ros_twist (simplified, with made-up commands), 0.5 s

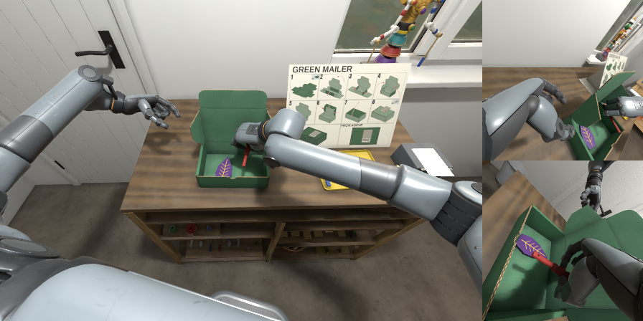R 576 118 878, 33 1 -94, 17 98 7, 6, tips 17 30 107, 25 60 108, 6 44 65, -14 42 57. L 561 372 956, -17 -84 -52, -97 6 22, 28, tips 17 -15 124, 26 -77 125, 6 -43 75, -13 -41 67. Base. Head 15 52. Camera 123 19 1405, 59 16 -79, 26 -97 0

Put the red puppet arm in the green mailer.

right_twist: {linear: {x: -0.004, y: 0.003, z: -0.107}, angular: {x: 0.00, y: 0.00, z: 0.00}}
right_gripper: {position: 0.003}
right_thumb: {thumb_x: 0.000, thumb_y: 0.000, thumb_z: 0.000}
right_index: {index_x: 0.000, index_y: 0.000, index_z: 0.000}
right_middle: {middle_x: 0.000, middle_y: 0.000, middle_z: 0.000}
right_ring: {ring_x: 0.000, ring_y: 0.000, ring_z: 0.000}
left_twist: {linear: {x: 0.000, y: 0.000, z: 0.000}, angular: {x: 0.00, y: 0.00, z: 0.00}}
left_gripper: {position: 0.028}
left_thumb: {thumb_x: 0.000, thumb_y: 0.000, thumb_z: 0.000}
left_index: {index_x: 0.000, index_y: 0.000, index_z: 0.000}
left_middle: {middle_x: 0.000, middle_y: 0.000, middle_z: 0.000}
left_ring: {ring_x: 0.000, ring_y: 0.000, ring_z: 0.000}
cmd_vel: {linear: {x: 0.000, y: 0.000}, angular: {z: 0.000}}
head: {pan: 0.00, tilt: 0.00}
